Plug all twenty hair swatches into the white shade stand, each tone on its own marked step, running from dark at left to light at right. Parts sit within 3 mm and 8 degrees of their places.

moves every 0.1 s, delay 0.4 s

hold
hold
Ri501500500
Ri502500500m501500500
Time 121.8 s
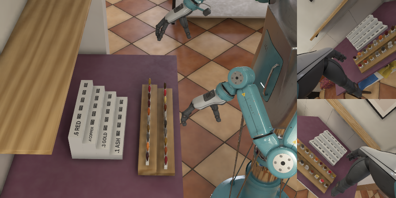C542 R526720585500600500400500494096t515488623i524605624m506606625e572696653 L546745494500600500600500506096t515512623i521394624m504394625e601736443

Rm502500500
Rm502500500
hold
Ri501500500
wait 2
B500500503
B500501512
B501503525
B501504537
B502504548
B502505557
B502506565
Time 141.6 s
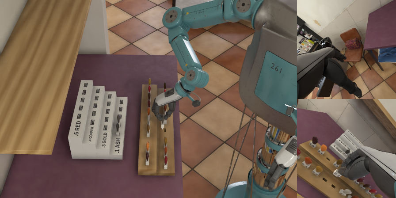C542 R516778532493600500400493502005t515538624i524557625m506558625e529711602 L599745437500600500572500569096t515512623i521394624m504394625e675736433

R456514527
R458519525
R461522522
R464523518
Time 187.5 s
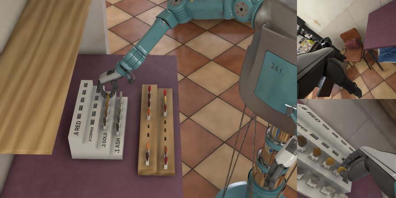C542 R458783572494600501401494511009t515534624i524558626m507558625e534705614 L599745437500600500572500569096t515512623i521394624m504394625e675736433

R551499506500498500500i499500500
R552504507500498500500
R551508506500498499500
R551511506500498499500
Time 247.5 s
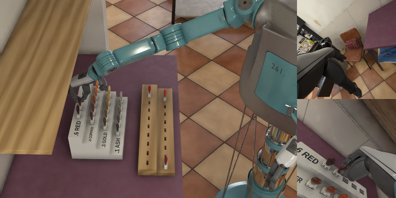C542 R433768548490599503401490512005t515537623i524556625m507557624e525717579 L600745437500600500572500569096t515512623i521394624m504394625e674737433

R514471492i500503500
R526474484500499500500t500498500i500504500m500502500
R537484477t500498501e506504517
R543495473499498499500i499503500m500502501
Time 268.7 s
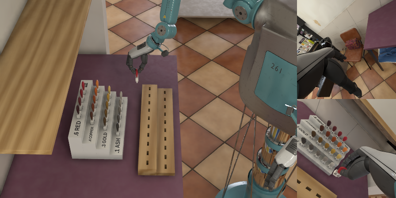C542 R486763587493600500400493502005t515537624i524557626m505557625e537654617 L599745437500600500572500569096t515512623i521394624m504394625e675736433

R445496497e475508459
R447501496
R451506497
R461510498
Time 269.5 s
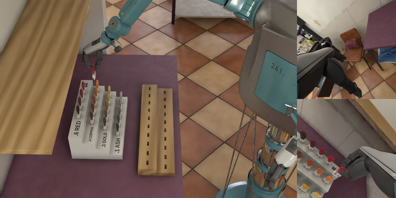C542 R441757584493600500400493502005t515537624i524557626m505557625e520660590 L599745437500600500572500569096t515512623i521394624m504394625e675736433

hold
hold
hold
L500501500
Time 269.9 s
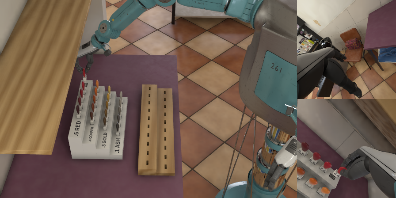C542 R434760584493600500400493502005t515537624i524557626m505557625e517668581 L599745437500600500572500569096t515512623i521394624m504394625e675736433

R500499501e501500501 L500504500e498508503
Re501500500 L500508500e497515506
Re501501499 L500512500e496519506
R500499499e501501497 L500514500e497521505
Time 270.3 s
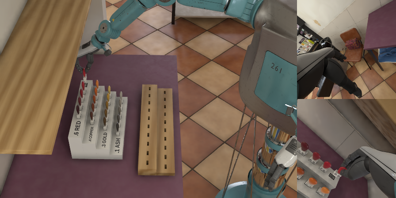C542 R434760584492600500400492502005t515537624i524556626m505557625e517668581 L599745437500600500572500569096t515512623i521394624m504394625e675736433

Re502501496 L500518500e496523505
R500499500e502502495 L500519500e496525505
Re502503495 L500520500e496526505
Re502503495 L500519500e496525505
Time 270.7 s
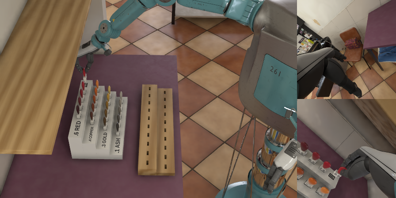C542 R434760584492600500400492502005t515537624i524556626m505557625e517668581 L599749437500600500572500569096t515512623i521394624m504394625e674741435

R500500500e502504495 L500518500e496524505
Re502504494 L500517500e496522505
Re502504495 L500515500e496519505
R500501500e501503496 L500510500e497515505
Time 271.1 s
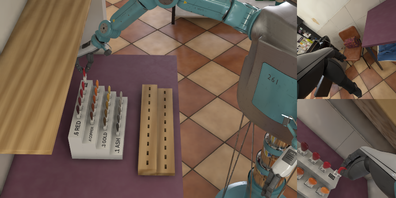C542 R434759584492600500400492502005t515537624i524556626m505557625e518669580 L599757437500600500572500569096t515512623i521394624m504394625e673752437

Ri497488494m500491496e501502497 L500506500e497510505
Le498506505
hold
hold
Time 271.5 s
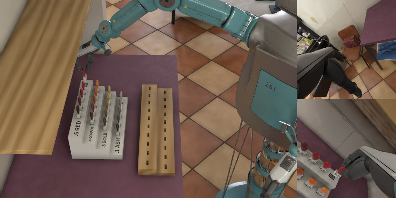C542 R434760584492600500400492502005t515537624i524556626m505557625e519671578 L599764437500600500572500569096t515512623i521394624m504394625e671761439

hold
R499509500501504499500
R498517500501508498500
R498518499
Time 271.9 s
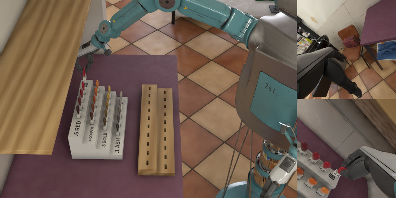C542 R434760584492600500400492502005t515537624i523556625m506557625e519671577 L599765437500600500572500569096t515512623i521394624m504394625e670764441

R500514500
R501507501
hold
R500503500
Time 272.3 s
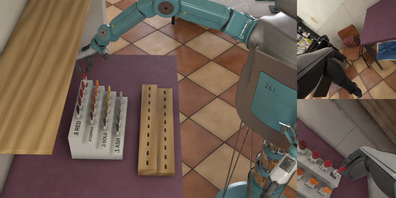C542 R433764584494600501401494509005t515537624i523556625m506557625e517674573 L599765437500600500572500569096t515512623i521394624m504394625e670764441

hold
R500504501
R501507501501501500500t502522491i498487495
R501511501m500490495
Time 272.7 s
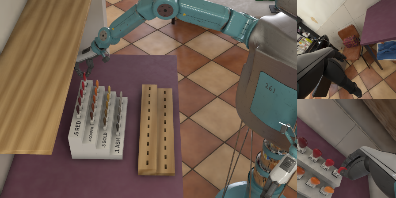C542 R434766584494600501401494509005t515537624i523556625m506557625e517676573 L600765437500600500572500569096t515512623i521394624m504394625e670764441

R501514501501500500500
R502516502
hold
Ri497490496m499489495
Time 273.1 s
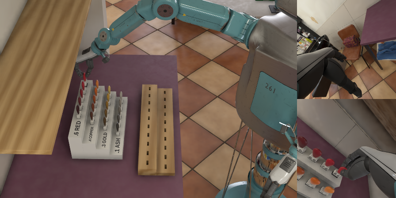C542 R433767584493600502401493510004t515537624i524556625m506557625e517677572 L600765437500600500572500569096t515512623i521394624m504394625e670764441

R501511502
hold
R501510502t502517494i499492497m499492497
R500508502t501506498i500497499m500497499
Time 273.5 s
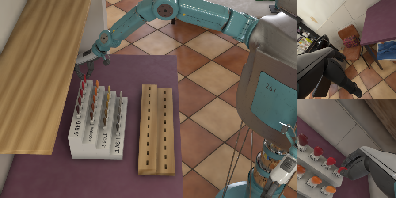C542 R434768584492600503401492510004t515537624i524556625m506557625e516678574 L600765437500600500572500569096t515512623i521394624m504394625e670764441

R500505501t500499500i500501500m500501500
R499503501t500499500
R499499500t500498500i500502500m500502500
R500487500t500498500i500502500m500502500
R503476500t500496500i500505500m500505500
R515474500t501496500m500503500
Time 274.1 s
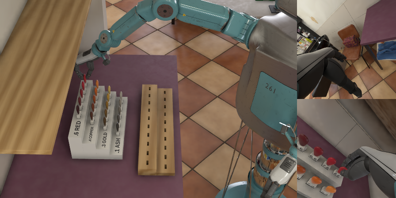C542 R434768584493600503401493510006t514536624i524557625m506558625e516678573 L600765437500600500572500569096t515512623i521394624m504394625e670764441

R529478500t501498500i500503500
R544484500t501494500i500506500m500505500
R554489500t500489500i500511500m500511500
R557493499t500489500i500511500m500511500
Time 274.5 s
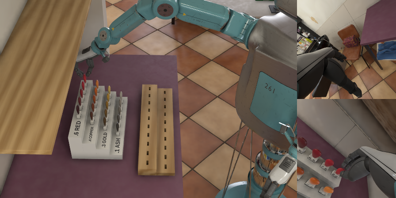C542 R433765584493600503401493510011t514534624i524559625m506560625e517674572 L599765437500600500572500569096t515512623i521394624m504394625e670764441

R555496498
R545498498
R533499499
R518500500
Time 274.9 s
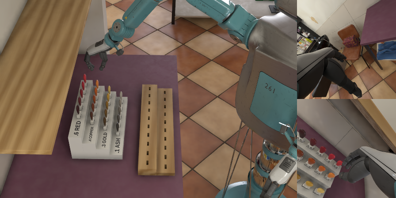C542 R450756584493600503401493510025t515527624i524567625m506567625e528658585 L599765437500600500572500569096t515512623i521394624m504394625e670764441

hold
hold
hold
hold
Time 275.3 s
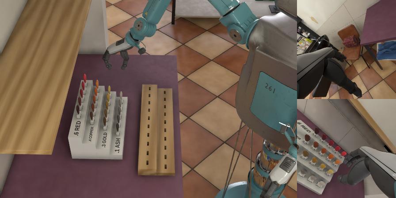C542 R469755583493600503401493509040t515520624i524574625m506574625e538652599 L599765437500600500572500569096t515512623i521394624m504394625e670764441

hold
hold
hold
hold
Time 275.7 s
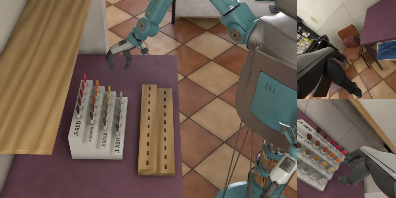C542 R471755583493600503401493510040t515520624i524574625m506574625e539652599 L599765437500600500572500569096t515512623i521394624m504394625e670764441

hold
hold
hold
hold
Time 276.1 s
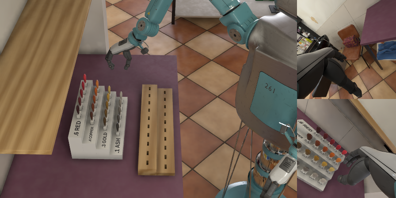C542 R471755583493600503401493510040t515520624i524574625m506574625e539652599 L599765437500600500572500569096t515512623i521394624m504394625e670764441

hold
hold
hold
hold
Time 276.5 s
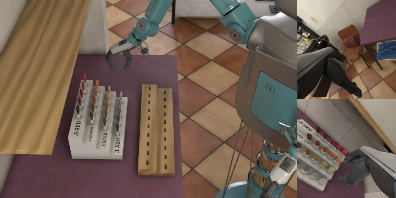C542 R471755583493600503401493510040t515520624i524574625m506574625e539652599 L599765437500600500572500569096t515512623i521394624m504394625e670764441

done
